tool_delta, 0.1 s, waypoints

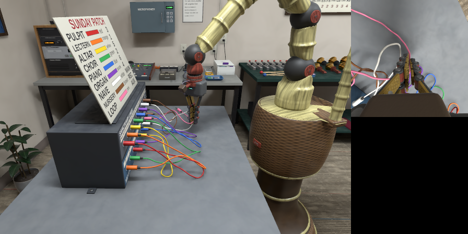R 78 426 889, 2 100 1, 80 -1 -60, 2. Base. Camera 494, 0 42 91, 100 1 0

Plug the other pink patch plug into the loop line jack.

R504503508500500499498 B500499500
